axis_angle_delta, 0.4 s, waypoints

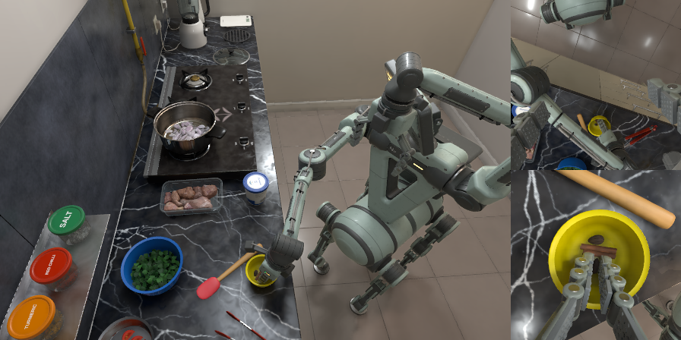R 711 -14 866, 6 -23 -97, -96 -29 1, 8. L 406 27 1208, 0 0 -100, 0 100 0, 116. Camera 979 292 1786, -40 -53 -74, -80 61 0

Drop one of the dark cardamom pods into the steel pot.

right position: -0.3 -2.8 9.2; rotation: 0.47 -0.12 -0.87 18.0; gripper: 0.8
left position: 0.0 0.0 0.0
